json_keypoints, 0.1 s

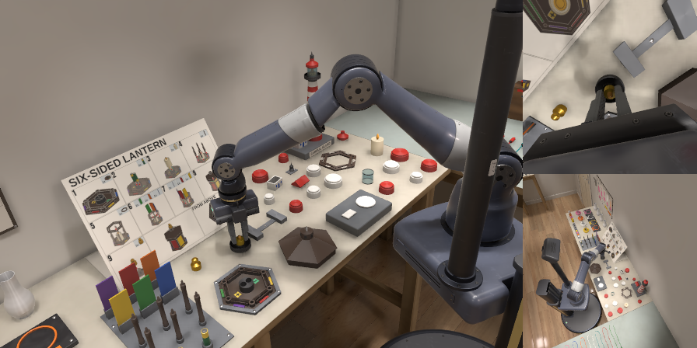R 296 538 40, 0 0 -100, 0 -100 0, 20. Base. Camera -595 733 772, 82 -25 -52, -34 -94 -8
{"arm": {"points": [296.3, 538.9, 160.0, 296.3, 558.6, 39.9, 296.2, 518.3, 40.0]}, "base": [0.0, 0.0, 0.000]}

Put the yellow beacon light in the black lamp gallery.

{"arm": {"points": [296.2, 538.7, 155.6, 296.3, 554.6, 35.6, 296.2, 522.1, 35.6]}, "base": [0.0, -0.1, 0.000]}
